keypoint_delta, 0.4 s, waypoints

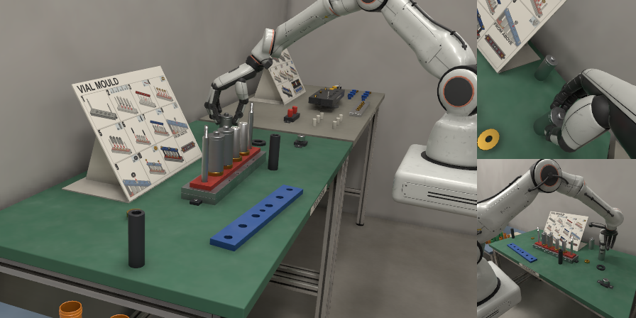R -18 398 1718, -1 100 1, -100 -1 0, 34, tips 22 40 176, 30 95 178, 5 96 178, -17 91 173, -39 94 155. Base. Camera 480, 2 30 95, 100 -5 0

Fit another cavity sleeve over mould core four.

R496476483485500501514500501t502532489i499482495m501488496r500499500l500499500 B500500500
